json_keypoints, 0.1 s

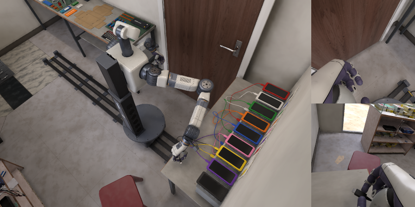R -168 -674 852, -18 -33 -93, -89 46 1, 2, tips 18 34 106, 19 57 108, 6 45 65, -10 42 58, -21 41 52. L 365 63 782, -51 -44 -74, -86 21 46, 14, tips 17 -26 106, 17 -67 108, 7 -43 74, -10 -40 66, -21 -39 60. Base. Camera -444 -924 2104, 31 45 -84, 72 -69 -10
{"right": {"points": [-146.7, -634.9, 963.3, -158.5, -679.2, 851.8, -178.0, -669.2, 852.1], "thumb": [18.1, 33.8, 106.3], "index": [18.7, 56.9, 108.1], "middle": [6.4, 44.7, 65.0], "ring": [-10.3, 42.2, 57.7], "little": [-21.4, 40.6, 52.4]}, "left": {"points": [425.8, 116.3, 871.4, 350.3, 67.0, 790.4, 379.7, 59.9, 774.6], "thumb": [17.1, -26.2, 106.2], "index": [17.2, -67.3, 107.8], "middle": [6.5, -43.2, 74.4], "ring": [-9.7, -39.9, 65.9], "little": [-21.3, -38.8, 59.7]}, "base": [0.0, 0.0, 0.000]}

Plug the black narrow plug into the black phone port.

{"right": {"points": [-158.2, -642.0, 992.6, -164.3, -686.2, 880.7, -183.3, -680.1, 881.1], "thumb": [18.6, 37.0, 104.9], "index": [19.4, 53.0, 106.0], "middle": [6.5, 44.8, 65.1], "ring": [-10.5, 42.5, 57.6], "little": [-20.7, 40.3, 52.7]}, "left": {"points": [425.6, 116.0, 871.5, 349.9, 66.8, 790.5, 379.7, 59.6, 774.5], "thumb": [17.1, -25.6, 106.8], "index": [17.1, -67.2, 107.9], "middle": [6.6, -43.3, 74.6], "little": [-20.8, -38.8, 59.1]}}
